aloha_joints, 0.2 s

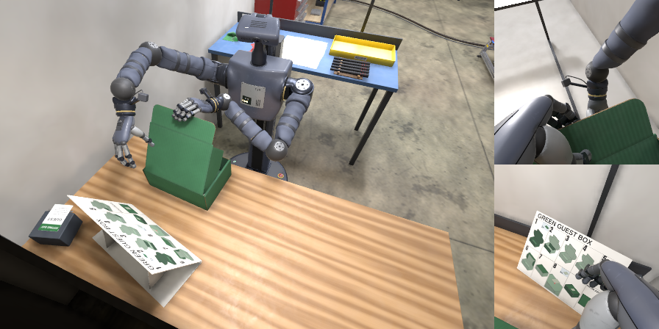R joints -52 145 57 67 122 -54 35, 687 -210 318, -3 38 -93, 100 -6 -5, 90, tips 15 -6 124, 21 100 126, 4 99 125, -13 100 121, -27 97 106. L joints 72 0 -74 116 -23 -84 78, 498 -169 347, 82 -43 -37, -40 3 -92, 35, tips 15 -21 124, 21 -71 126, 4 -71 126, -13 -73 121, -27 -74 109. Torso joints 605. Base. Camera 1107 331 962, -61 -21 -76, -36 93 2
[1.261, 0.008, -1.286, 2.021, -0.404, -1.460, 1.363, 0.37, 0.015, -0.021, 0.124, 0.021, -0.071, 0.126, 0.004, -0.071, 0.126, -0.013, -0.073, 0.121, -0.027, -0.074, 0.109, -0.914, 2.528, 0.992, 1.171, 2.122, -0.947, 0.613, 0.94, 0.015, -0.006, 0.124, 0.021, 0.100, 0.126, 0.004, 0.099, 0.125, -0.013, 0.100, 0.121, -0.027, 0.097, 0.106, 0.605, 0.000, 0.000, 0.000]

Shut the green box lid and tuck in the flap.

[1.261, 0.008, -1.286, 2.021, -0.404, -1.460, 1.363, 0.28, 0.015, -0.025, 0.124, 0.021, -0.065, 0.126, 0.004, -0.065, 0.126, -0.013, -0.068, 0.121, -0.027, -0.069, 0.109, -0.914, 2.528, 0.992, 1.171, 2.121, -0.947, 0.614, 0.95, 0.015, -0.007, 0.124, 0.021, 0.100, 0.126, 0.004, 0.099, 0.125, -0.013, 0.100, 0.121, -0.028, 0.099, 0.105, 0.605, 0.000, 0.000, 0.000]
